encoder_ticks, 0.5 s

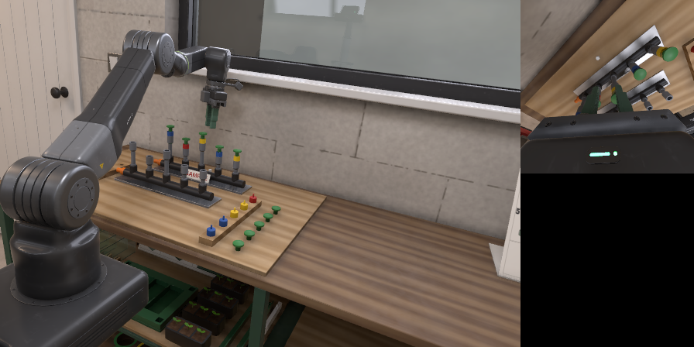R joints -13 63 21 3 99 48, 771 104 212, -7 4 -100, -57 -82 0, 30. Torso joints 478. Base. Camera -348 -562 508, 87 36 -34, 41 -91 10
1906,2770,2286,2086,3170,2590,30,478,0,0,2048

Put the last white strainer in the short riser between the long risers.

1907,2863,2298,2092,3064,2647,30,478,0,0,2048
